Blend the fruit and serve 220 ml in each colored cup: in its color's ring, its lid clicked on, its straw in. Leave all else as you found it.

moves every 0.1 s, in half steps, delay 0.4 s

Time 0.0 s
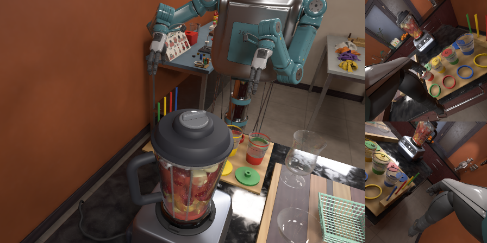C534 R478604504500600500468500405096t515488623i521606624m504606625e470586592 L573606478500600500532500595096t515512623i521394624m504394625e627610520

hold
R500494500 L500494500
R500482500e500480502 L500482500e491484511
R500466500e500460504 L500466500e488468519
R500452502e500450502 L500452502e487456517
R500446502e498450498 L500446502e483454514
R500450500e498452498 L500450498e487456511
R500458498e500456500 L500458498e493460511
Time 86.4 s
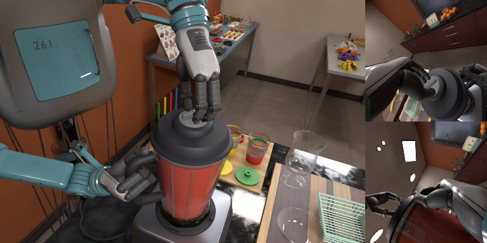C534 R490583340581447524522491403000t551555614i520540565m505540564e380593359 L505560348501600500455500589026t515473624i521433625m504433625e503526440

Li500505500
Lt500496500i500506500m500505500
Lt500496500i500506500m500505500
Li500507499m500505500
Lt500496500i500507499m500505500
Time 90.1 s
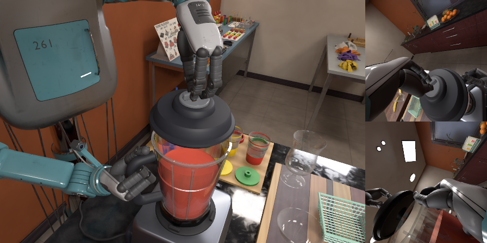C534 R490583340581447524522491403000t551555614i520540565m505540564e380593359 L504550348501600500456500590003t515463624i521445626m503445625e502520440

Rt478515496m501502500 L427514581502540502500
Rt478517495i501503497m500502499 L429518581502540502500
Rt478519494m500502498 L431528580502538500500
L434544574502536502500
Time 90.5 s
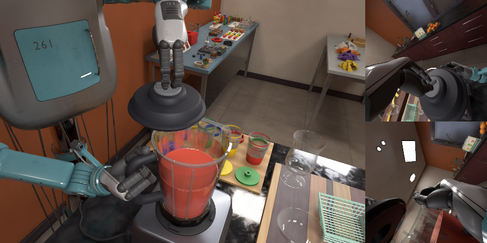C534 R490583340581446524522491403000t550554614i520540565m506540565e380593359 L491553364501600499481501598003t515463624i520445625m503445625e510524452

L442562565502534502500
L454584550502526502500
L469598535500518502500
L484606520500510502500e495554531
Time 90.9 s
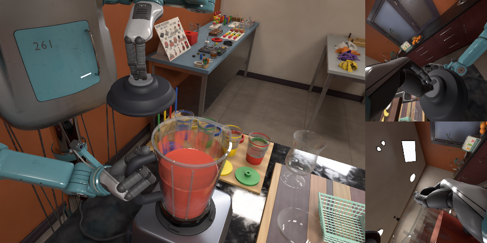C534 R490583340581446524522491403000t550554615i520540565m506540565e380593359 L475557381501600500509500600003t515463624i520445625m503445625e514529464

L495610509
L498614500
L500614498
L502612498
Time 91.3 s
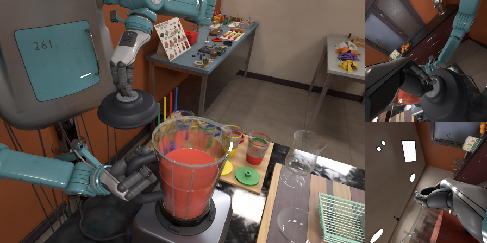C534 R490582340581447524522491403000t550555615i521540565m506540565e380593359 L466576392500600500526500597003t515463624i520445625m503445625e514539472

L504612498
L502612498
L502612500
L502612500e476542500
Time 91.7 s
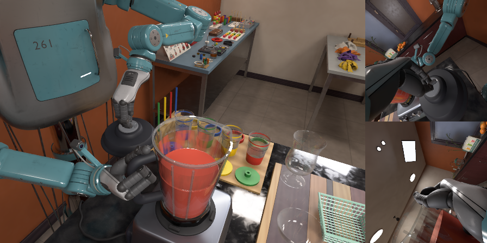C534 R490582340581447524522491403000t550555615i521540565m506540565e380593359 L465601392500600500526500596003t515463624i520445625m503445625e511552477

L502610498
L502600498
L502588498
L502566498
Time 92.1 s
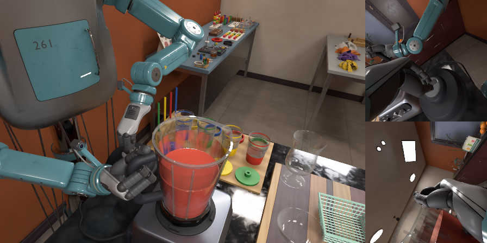C534 R490582340581447524522491403000t550555615i521540565m506540565e380593359 L466625392500600500526500596003t515463624i520445625m503445625e506564479

L502542498
L502520500
L502506498
hold
